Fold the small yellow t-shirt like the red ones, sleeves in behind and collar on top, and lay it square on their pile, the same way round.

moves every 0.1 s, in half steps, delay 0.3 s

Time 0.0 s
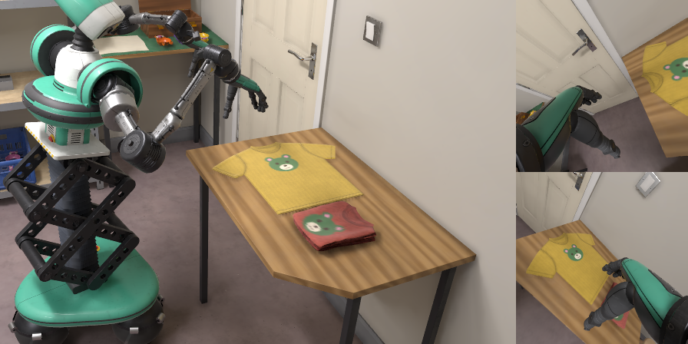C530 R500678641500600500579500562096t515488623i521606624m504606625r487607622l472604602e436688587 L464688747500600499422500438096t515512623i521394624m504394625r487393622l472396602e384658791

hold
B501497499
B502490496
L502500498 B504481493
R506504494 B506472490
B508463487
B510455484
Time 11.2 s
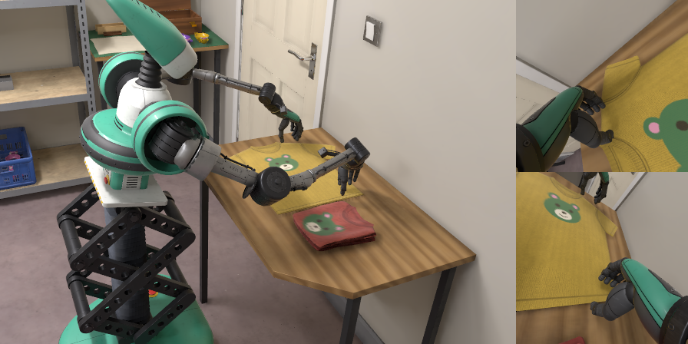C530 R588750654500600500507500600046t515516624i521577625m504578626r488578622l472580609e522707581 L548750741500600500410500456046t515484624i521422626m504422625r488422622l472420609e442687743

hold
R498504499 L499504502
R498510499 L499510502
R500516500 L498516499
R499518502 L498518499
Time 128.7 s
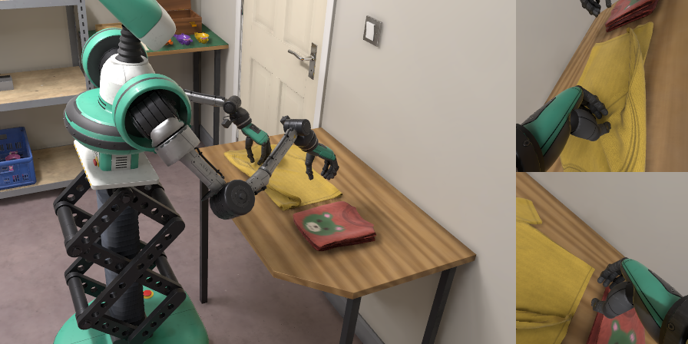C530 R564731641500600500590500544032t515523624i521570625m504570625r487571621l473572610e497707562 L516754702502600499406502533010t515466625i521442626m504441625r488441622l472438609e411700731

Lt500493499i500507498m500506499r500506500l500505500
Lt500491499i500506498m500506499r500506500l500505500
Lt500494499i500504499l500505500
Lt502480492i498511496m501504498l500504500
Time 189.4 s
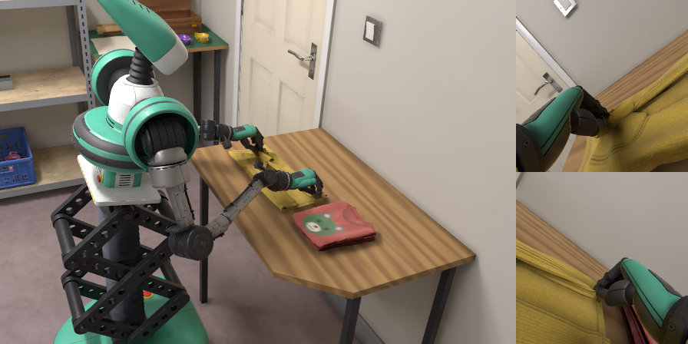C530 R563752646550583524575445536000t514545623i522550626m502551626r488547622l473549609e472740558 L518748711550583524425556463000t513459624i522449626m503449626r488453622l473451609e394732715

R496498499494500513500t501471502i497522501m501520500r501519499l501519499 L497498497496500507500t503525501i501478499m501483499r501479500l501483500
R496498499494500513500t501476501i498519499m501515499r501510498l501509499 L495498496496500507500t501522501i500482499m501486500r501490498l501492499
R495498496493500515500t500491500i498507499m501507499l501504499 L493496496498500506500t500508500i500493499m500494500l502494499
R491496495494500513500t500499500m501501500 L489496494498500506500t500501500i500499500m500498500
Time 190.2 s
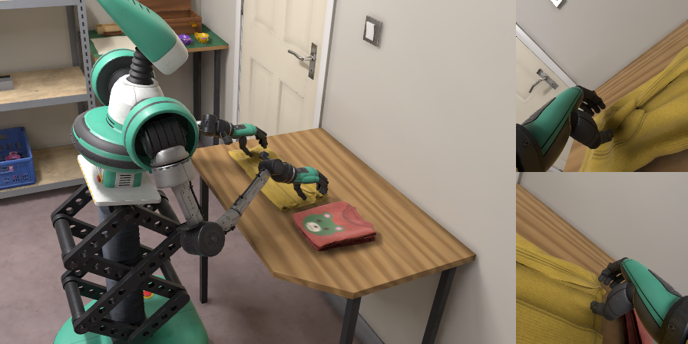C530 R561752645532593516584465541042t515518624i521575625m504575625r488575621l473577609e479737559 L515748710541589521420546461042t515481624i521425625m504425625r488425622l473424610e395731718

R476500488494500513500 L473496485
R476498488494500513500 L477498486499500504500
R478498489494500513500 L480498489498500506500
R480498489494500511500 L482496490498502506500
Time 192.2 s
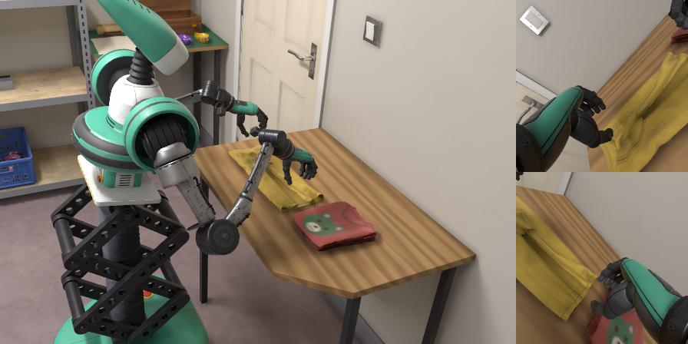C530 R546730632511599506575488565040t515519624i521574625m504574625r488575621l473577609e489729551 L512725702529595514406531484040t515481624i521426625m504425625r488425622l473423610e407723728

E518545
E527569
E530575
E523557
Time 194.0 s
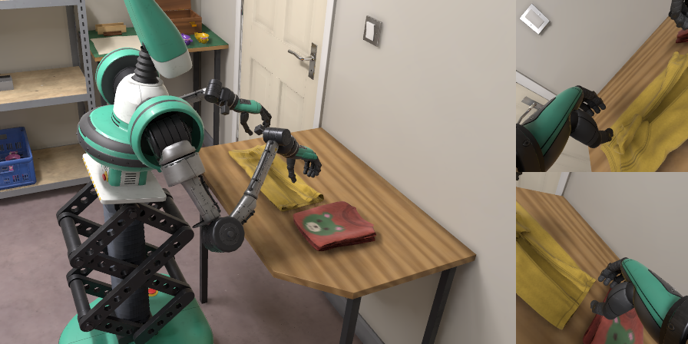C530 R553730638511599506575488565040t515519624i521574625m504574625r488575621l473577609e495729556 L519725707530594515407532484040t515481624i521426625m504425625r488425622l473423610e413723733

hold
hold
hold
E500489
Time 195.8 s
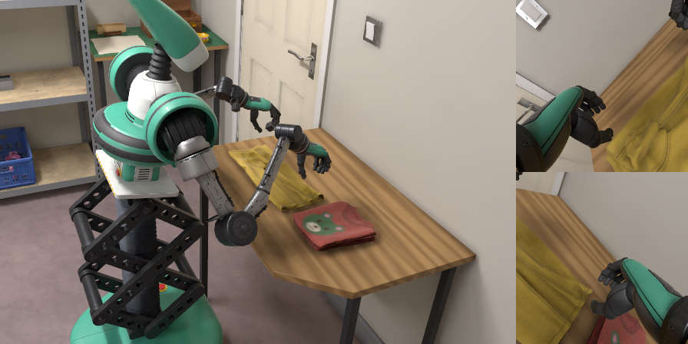C530 R558730642511599506574488566040t515519624i521574625m504574625r488575621l473577609e500729559 L524725712529595514406531485040t515481624i521426625m504425625r488425622l473423610e420723738

R477502480496472500500t500499500i500500501 L540500468499526511500t500501500i500500501
R477502484497472501500 L538502467499528511500
R478504485497474501500 L537502465501528512500i500499500
R480504486497474501500 L536502462501526512500
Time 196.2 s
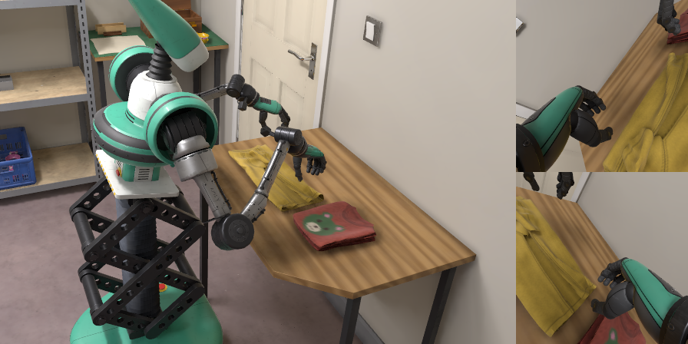C530 R552730638509599505560490580036t515522624i521573625m504573625r488574621l473576609e498727552 L533725705522597510402522504035t515477624i521428625m504426625r488426622l473424610e433721737

R481504489497472501500i500500499 L535502461499526511500
R483504489496472500500 L533502460499526511500
R487504491496474500500 L530504457499526511500
R487504494497474501500 L526504455499528511500
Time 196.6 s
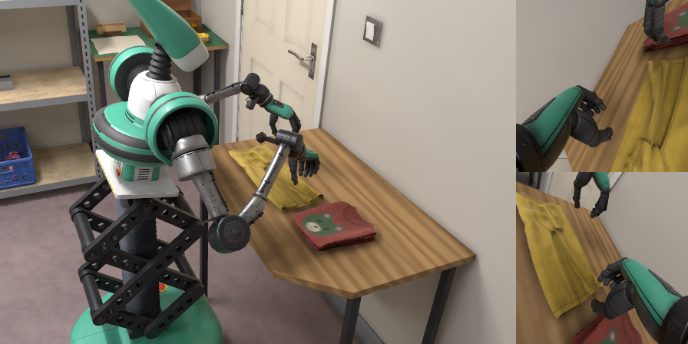C530 R548731635509600505544492589037t515521624i521573626m504573625r488574621l473576609e496725548 L540726698515599506403514522037t515479624i521427626m504426625r488426622l473424610e442719735

R488506497497472501500 L526506452498528508500
R488508497497472501500 L527506449496530507500
R487510500497472501500 L527508444496530507500
R488512503497472501500 L528508443496530507500
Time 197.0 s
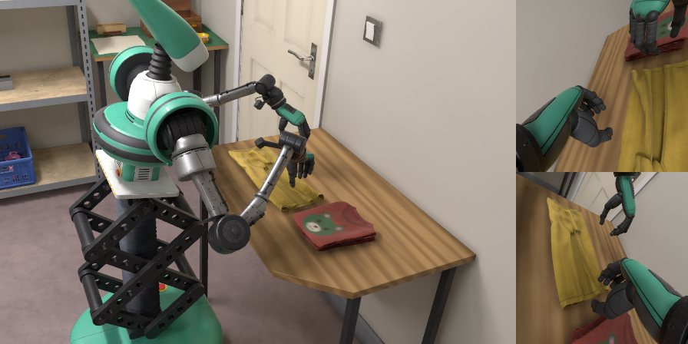C530 R544732633508600504522495597037t515521624i521573625m504573625r488574621l473576609e497722545 L548727687507600503410505544038t515479624i521427625m504426625r488426622l473424610e455716729

R488512505497470501500 L528512443496530507500
R488512507497470501500 L528512443495530506500
R488516507497472501500 L525514443495530506500
R489516508497472501500 L523516449496530507500
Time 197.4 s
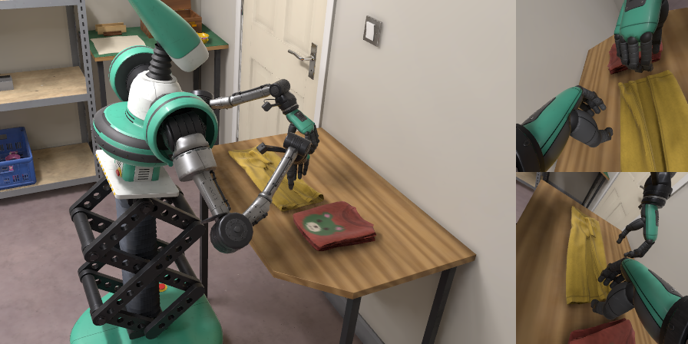C530 R542734633506600503500497600037t515521624i521573625m504573625r488574621l473576609e499721545 L553729674501600500423501563038t515479624i521427625m504426625r488426622l473424610e466712721

R492516507497472501500 L520518454496530507500
R494516508499474502500 L518518460497528505500
R495516506500480500500 L513522464496520503500e525478472
R495518506500486500500 L510526467497512501500e516482486
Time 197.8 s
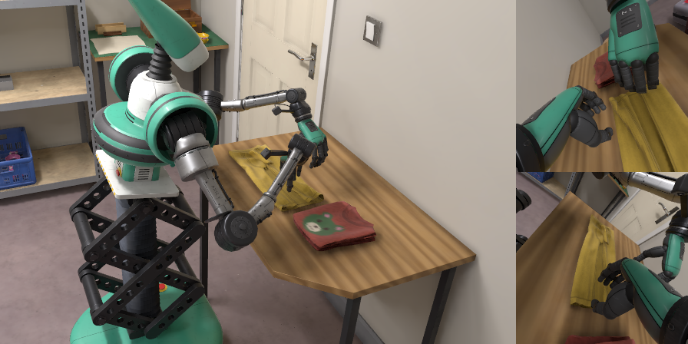C530 R539738635505600502478499598037t515521624i521573625m504573625r488574621l473576609e502721548 L559733662494600497439499580038t515479624i521427625m504426625r488426622l473424610e475707711

R496518507498488499500 L505530471497508501500e512486488
R496520507498488499500 L502534472497508501500e508490488
R497520505500488500500 L501538476500508500500e508492488
R496520505500490500500 L499538479500508500500e505496489
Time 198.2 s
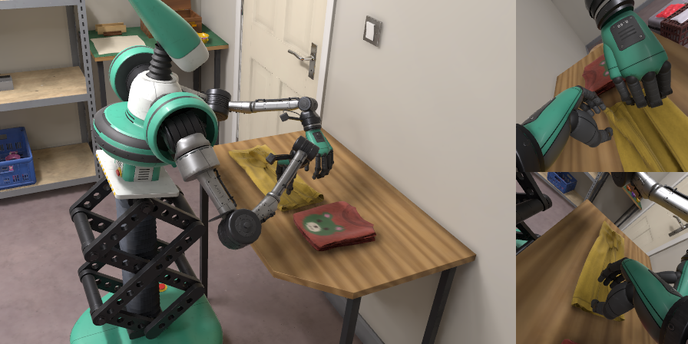C530 R538741636505600503466499594037t515521624i521573625m504573625r488574621l473576609e503722550 L561737655491600496451499587038t515479624i521427625m504426625r488426622l473424610e478704706

R496512503500494500500 L500524487e503498495
hold
R500500500
hold
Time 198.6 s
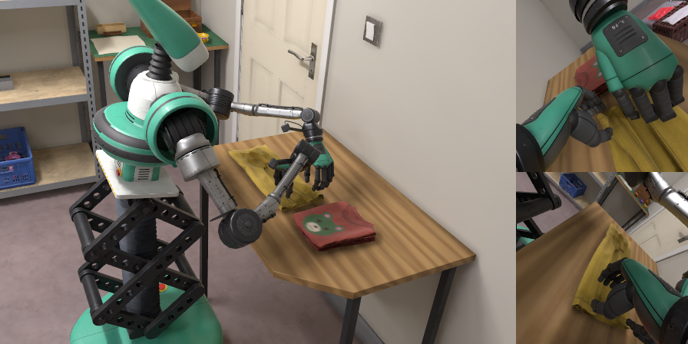C530 R538746638504600502457500590037t515521624i521573625m504573625r488574621l473576609e503723552 L561746649490599496457499590038t515479624i521427625m504426625r488426622l473424610e480702703

hold
R500504500 L499504502
R499510502 L499510502e498498504
R499514502 L499514502e500496504
R497516501 L499516502e500496504
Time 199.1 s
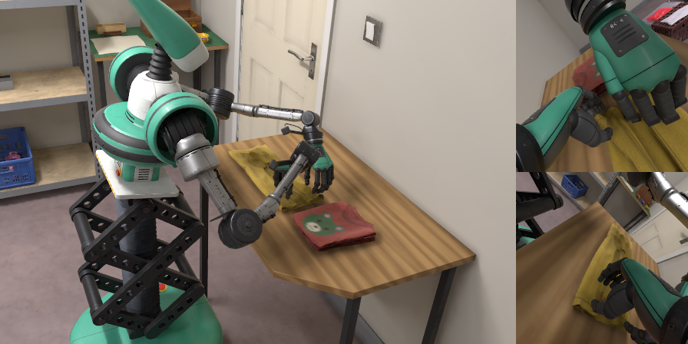C530 R538747638504600502457500590037t515521624i521573625m504573625r488574621l473576609e503723552 L561747649491599496457500590038t515479624i521427625m504426625r488426622l473424610e480702703

R497518501 L499518502e499500502
R499520502 L499518502e499500502
R499520502 L498518499e499500502
R500518500 L497516501e499498502
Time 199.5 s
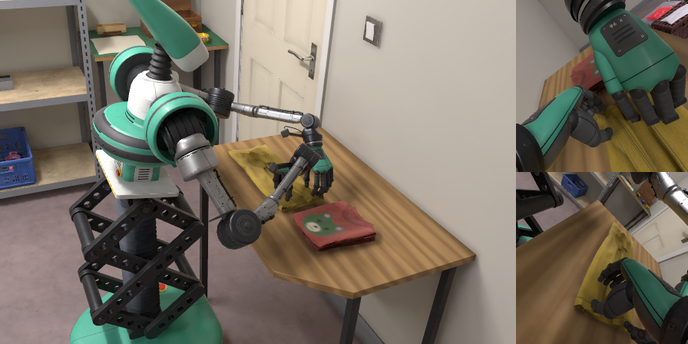C530 R537750638504600502457500590037t515521624i521573625m504573625r488574621l473576609e502723552 L561750649490599496457499590038t515479624i521427625m504426625r488426622l473424610e480701704

R500514500 L499514502e501498503
R497510501 L499512502e501498503
R497506501
R500502500
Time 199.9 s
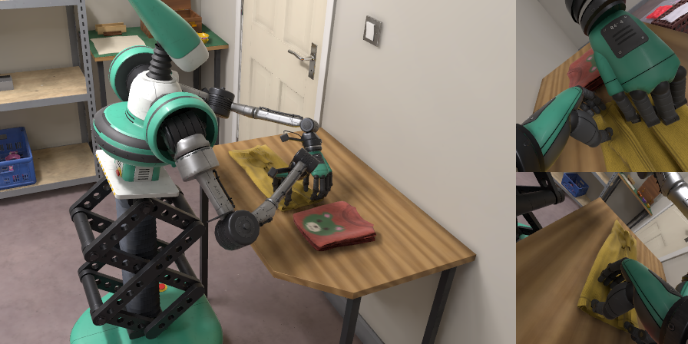C530 R537754638504600502457500590037t515521624i521573625m504573625r488574621l473576609e501724552 L561754650491599496457500590038t515479624i521427625m504426625r488426622l473424610e480701704

Rt500500501i500500501 Lm500500501
Rm499500500 Lt500501501
Rt500502500i500499500m499498500r500498500l500497500 Lt500499501i500503500m500502501r500503500l500501500
Rt500505500i500494500m500495500r500495500l500495500 Lt500496500i500505500m500505500r500505500l500503500
R500504500t500505500l500495500 Lt500494500i500505500m500505500r500505500e501494503
Rt500505500i500495500m500495500r500496500l500495500 L499504502t500494500i500505500m500505500r500505500l500504500
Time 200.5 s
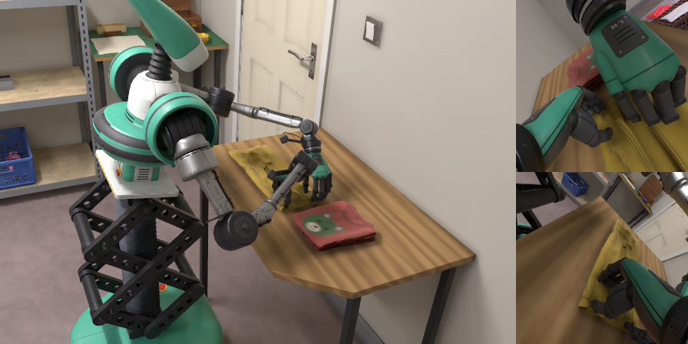C530 R537755638505600502457500590037t515521625i521573626m504573625r488574621l473576609e501724552 L561755650491599496457500590038t515480624i521427625m504427625r488426622l473424610e480701705

Rt500505500i500494500m500495500r500496500l500495500 Lt500495500i500505500m500505500r500505500l500504500e502492505
Rt500505500i500494500m500495500r500496500l500495500 L499504502t500495500i500505500m500505500r500505500l500504500
R501504503t500506500i500494500m500495500r500496500l500495500 L498504504t500494500i500505500m500505500r500505500l500505500e502492505
Rt500506500i500493500m500495500r500496500l500495500 L498504504i500506500m500504501r500505500l500505500e501492507
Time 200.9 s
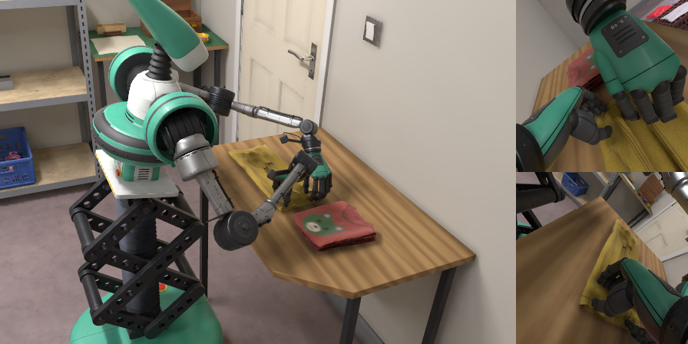C530 R537755638505600502457500590028t515524625i521568626m504568625r488568621l472570609e501724552 L561755650491599496457500590027t515474625i521433625m504432625r488433622l473428610e481699705

R498504504t500506499i500493499m500495500r500496500l500495500 L497504505t500494500i500506500m500504501r500505500l500505500e501494507
R498504504t501506499i500492499m500495500r500496500l500495500 L497504505t500494499i500506499m500505500r500505500l500506500e499498506
R498504504t501506500i500493500m500495500r500496500l500495500 L497504505t500493500i500506500m500506500r500505500l500506500
R498504504i500494500m500495500r500496500l500495500 L497504505t500493500i500506500m500506500r500505500l500506500
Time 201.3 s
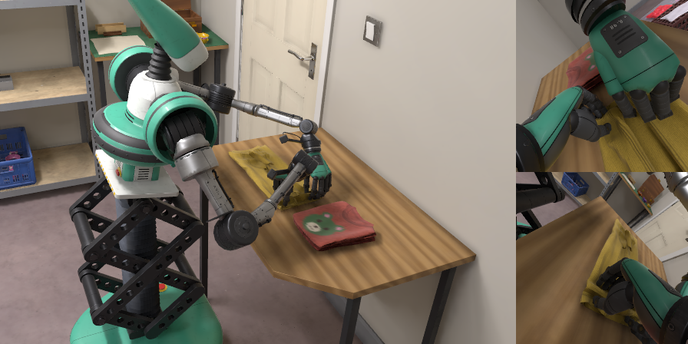C530 R537755639505600502457500590018t514529625i521562626m504562625r488564621l472564609e501724552 L561754650491600496457500590017t515470625i521438626m504438625r488438622l473433610e481698706

R497504505t501506500i500493499m500494500r500496500l500495500 L496506507i500506500m500506500r500505500l500506500
R497504505t501508499i500492498m500494499r500496500l500495500 L496506507t499491499i500508499m500506500r500505500l500506500
R496504507t501504499m500493499r500496500l500495500 L496506509t499493499i500508498m500507499r500506500l500506500
R496506507m500493499r500496500l501495500 L496506509t499494498m500507499r500506500l500506499
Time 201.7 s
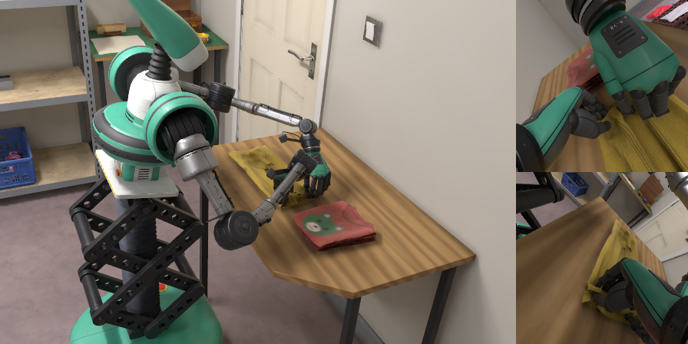C530 R537755639505600502457500590009t514532625i521555626m504557626r488558621l472558609e501725553 L560754651491600496457500590007t516465626i521444626m504443626r488444622l472441610e481698708

R496506507m500494499r500496500l501496500 L497506510t501477492i499512496m500506497l500505499
R497504505t503523493i498491496m501496497r500493500 L496506507t504461482i498520491m501509494
Rt505539483i498483492m501493494 Lt506450471i497527486m501513492
Rt507550473i497476488m501489493
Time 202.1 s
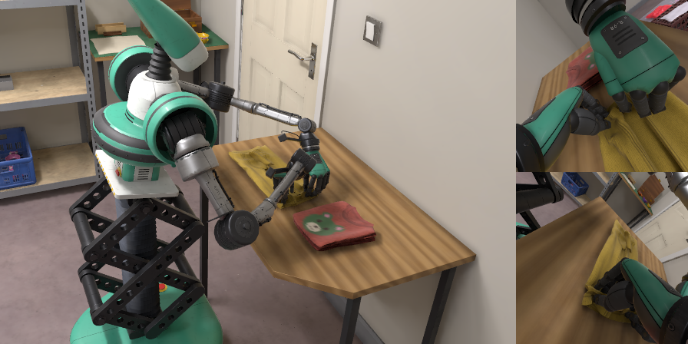C530 R536755641505600502457500590005t514530626i522550625m504551626r488553621l472551609e501725554 L560754652491600496456500590003t516465626i522447626m504448627r487451622l472449609e480698709

Rt508547473i498476487 Li498528486
Ri498475486
Rt508547473i497475486m504487493
L499506502
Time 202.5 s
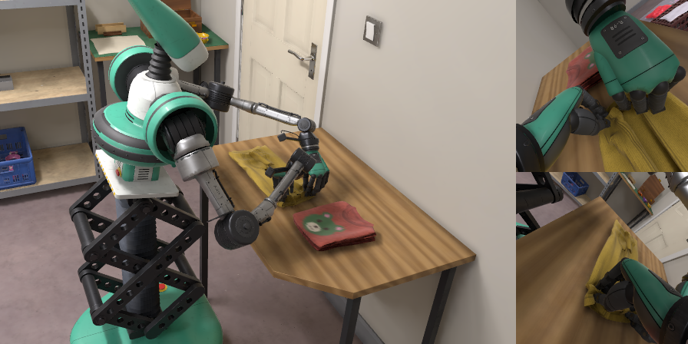C530 R536755641505600502457500590001t514535625i520550625m502551625r487548622l473549609e501725554 L559754653491600496456500590001t516463626i521447626m506447626r487453622l472451609e480698710

hold
Ri496474486
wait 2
R498494504 L497496505
R496482509498500499500 L495484511
R494472513 L495476515498500499500
R493468514 L492470516
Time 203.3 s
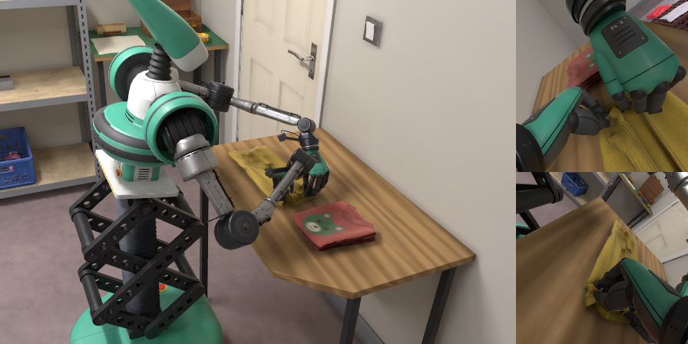C530 R536755641505600502457500590000t514536625i522551626m501551625r487548622l473549609e501725554 L559754653491599496456500590001t516462626i521447626m506447626r487453622l472451609e480698710

R489466519 L489466519497500501500
R487464522498500499500 L487464522496500500500
R487464527496500498500 L486464529496500498500
R484462532e517504537 L484466532496500498500
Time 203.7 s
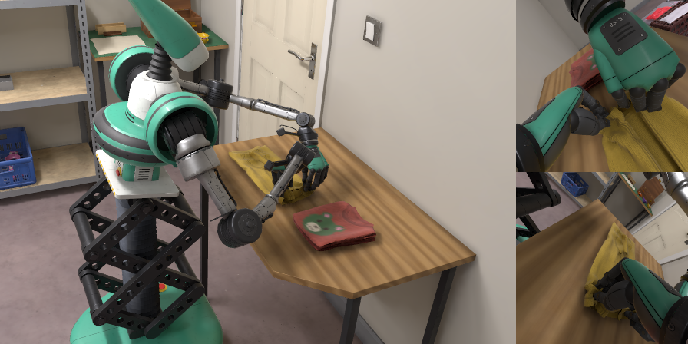C530 R535749644505600502457501590000t514536625i522551626m501551625r487548622l473549609e504725557 L558749656491599495456501590001t516462626i521447626m506447626r487453622l472451609e478697716

R482462536498500499500 L483464534
R482460536496500498500 L483460534496500500500e482484536
R482458536496500498500 L482458536496500500500
R482458536496500498500 L482460538496500498500
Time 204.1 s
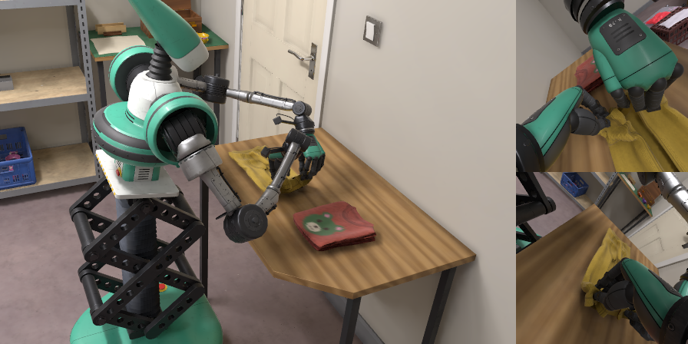C530 R531741651506600500457503590000t514536625i522551626m501551625r487548622l473549609e508725564 L555741662493599492456504590001t516462626i521447626m506447626r487453622l472451609e474695724

R480458537496500498500 L482460538495500497500
R480460537496500498500 L482460538
R481462540 L480464537496502500500
R481466540496500498500 L482466538494500499500
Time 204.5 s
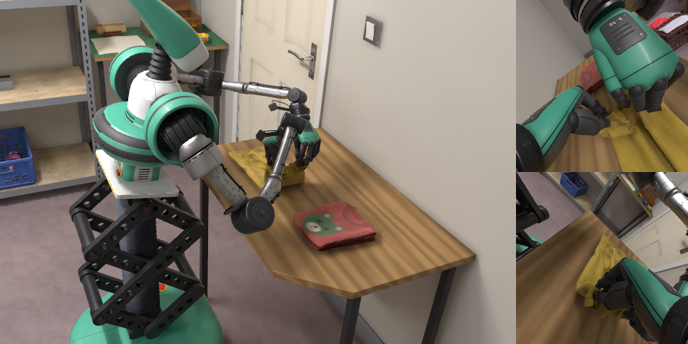C530 R528732658507600497457506590000t514536625i522551626m501551625r487548622l473549609e514723574 L551732670494599489456507590001t516462626i521447626m506447626r487453622l472451609e469693732

R479470539496500498500 L481472540495500497500
R479472539496500498500 L481474540496500498500
R480476537496500498500e519478538 L482478536496500500500
R482480536496500498500e524470529 L483480534494500499500
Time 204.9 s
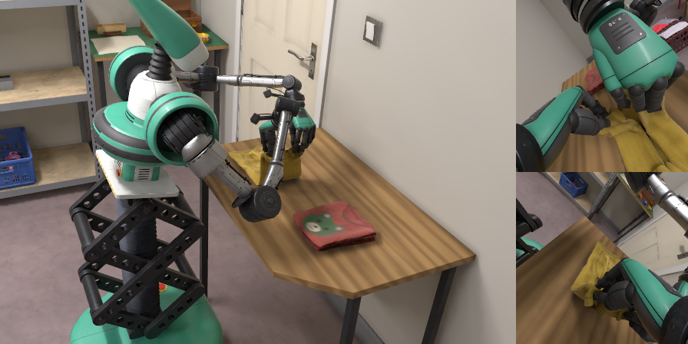C530 R524724667508599494457509590000t514536625i522551626m501551625r487548622l473549609e518721584 L547724678496599485457512589001t516462626i521447626m506446626r487453622l472451609e463692738

R484482532e517474528 L483484534
R485484531499500497500 L484486532496500498500
R484488528499500497500 L485488526
R487490522498500499500 L487490522496500498500
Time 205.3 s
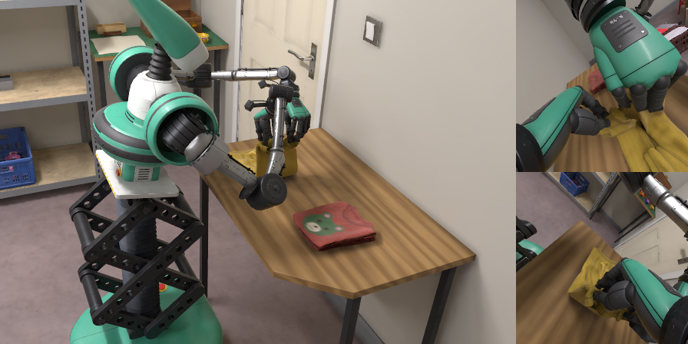C530 R520719675510599491457512589000t514536625i522551626m501551625r487548622l473549609e522715592 L543719687497598482457516589001t516462626i521447626m506446626r487453622l472451609e458691742

R492494512498500499500 L493494514
R498498504 L498498504
hold
hold
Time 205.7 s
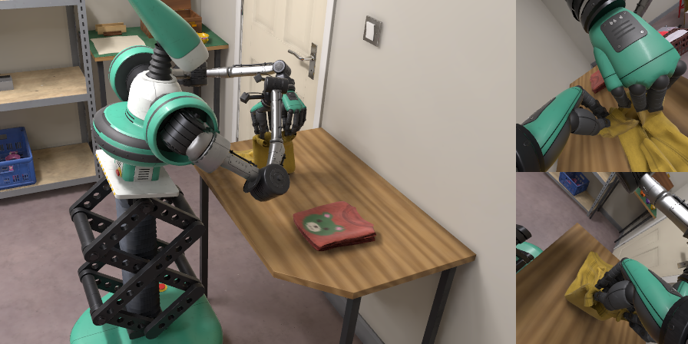C530 R517717681511599490457514589000t514536625i522551626m501551625r487548622l473549609e523713598 L540717692499598479457518588001t516462626i521447626m506446626r487453622l472451609e455691745

hold
hold
hold
hold
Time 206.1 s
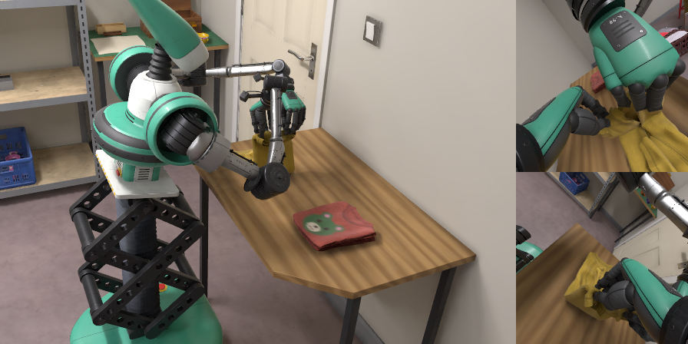C530 R517717681511599490457514589000t514536625i522551626m501551625r487548622l473549609e523713598 L541717692499598479457518588001t516462626i521447626m506446626r487453622l472451609e455691745

R493500510498500499500 L496500509
R488502521 L490502520498500499500e484496510
R487504527496500498500 L486504529495500497500
R485506531496500498500e505484522 L482506531495500497500
R482508531496500498500e513476520 L482510533495500497500
R482510533496500498500e514470520 L483512534495500497500
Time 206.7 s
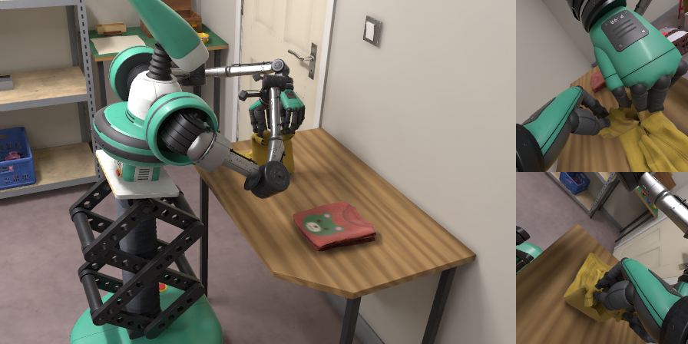C530 R516717684511599489457515589000t514536625i522551626m501551625r487548622l473549609e522712601 L539717695499598478457519588001t516462626i521447626m506446626r487453622l472451609e452691746

R482514536495500496500e512470521 L482516538495500497500
R482520538495500496500e508470524 L481518540493500496500
R479524539495500497500e505474527 L479524539492500498500
R479528539496500498500e496484531 L479530539492500498500
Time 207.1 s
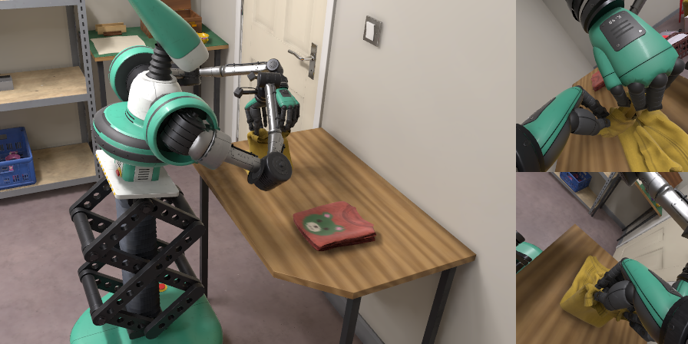C530 R512719690512598486457518588000t514536625i522551626m501551625r487548622l473549609e524708605 L536719701501597475458523587001t516462626i521447626m506446626r487453622l472451609e447693749

R481530540496500498500 L481532540493500496500
R482532538495500496500 L482532538493502496500
R482534536495500496500 L482534538493500496500
R483534534495500497500 L482534536493500496500
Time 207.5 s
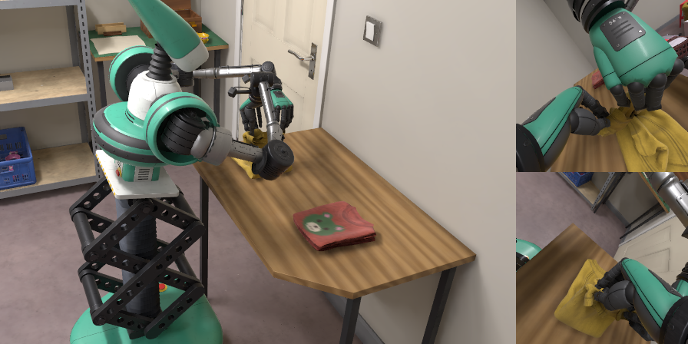C530 R508725699515597481457524587000t514536625i522551626m501551625r487548622l473549609e524702613 L531725711504595468458530586001t516462626i521447627m506446626r487453622l472451609e439696751

R482534531495500497500 L482536531493500496500
R483534530495500496500e489490528 L483534530493500496500
R486534529497500496500e495480524 L486532529493500496500
R488530525496500498500e497476521 L488532525495500497500
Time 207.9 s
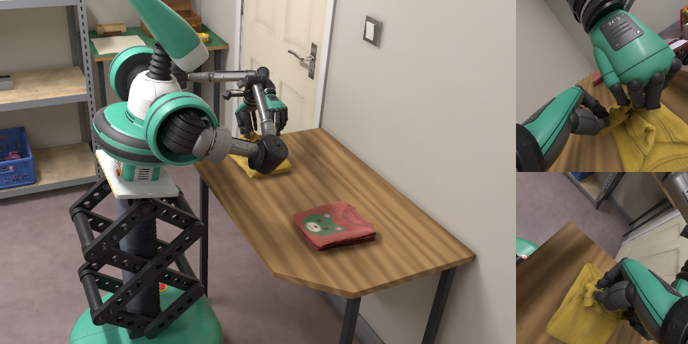C530 R504733707517596476458529586000t514536625i522551626m501551625r487548622l473549609e520702621 L528733719506593463460536584000t516462626i521447627m506446626r487453622l472451609e435699751

R489528522496500498500e497478521 L489530522496500498500
R491526518e496480518 L490528520496500498500
R492522516499500497500e495484515 L492524516496500498500
R494518513e496488513 L492518512496500498500
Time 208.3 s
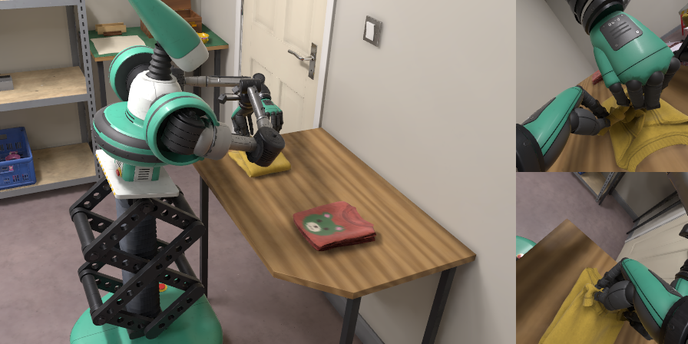C530 R501740713519594473458533585000t514536625i522551626m501551625r487547622l473549609e519698626 L525740725509591459460541582000t516462626i521447627m506446626r487453622l472451609e433702750

R495512506 L495512506
R499502502500500500500 L498502504
hold
hold
